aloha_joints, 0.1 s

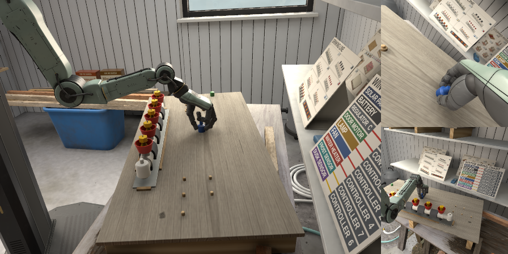R joints 8 12 90 -4 -65 7, 661 -72 747, 0 0 -100, 97 -24 0, 21, tips 20 35 149, 31 75 150, 9 75 149, -14 49 73. Torso joints 620. Base. Camera 396 -1098 1264, 19 88 -44, 97 -24 -7
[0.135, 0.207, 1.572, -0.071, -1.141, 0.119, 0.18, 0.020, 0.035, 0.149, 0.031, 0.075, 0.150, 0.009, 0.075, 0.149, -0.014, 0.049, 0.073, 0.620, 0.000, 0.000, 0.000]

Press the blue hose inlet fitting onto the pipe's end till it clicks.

[0.129, 0.208, 1.617, -0.073, -1.187, 0.122, 0.05, 0.021, 0.047, 0.145, 0.030, 0.069, 0.148, 0.007, 0.070, 0.148, -0.014, 0.050, 0.071, 0.620, 0.000, 0.000, 0.000]
